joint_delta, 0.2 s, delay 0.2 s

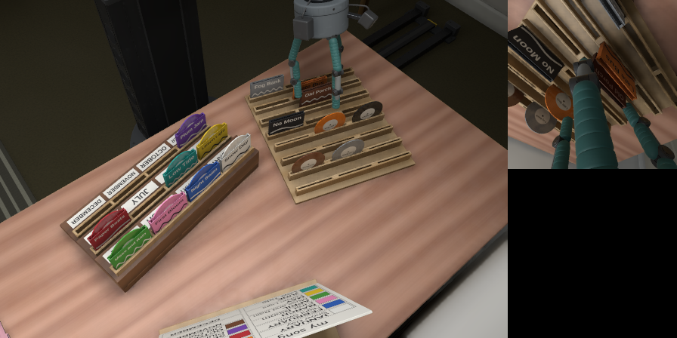R joints 31 -75 53 124 71 -21 88, 505 95 68, 32 -9 -94, -91 25 -34, 91. Torso joints 856. Base. Camera 922 -416 764, -43 33 -84, 61 79 0

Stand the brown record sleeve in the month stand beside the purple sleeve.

R384603498486575506451499
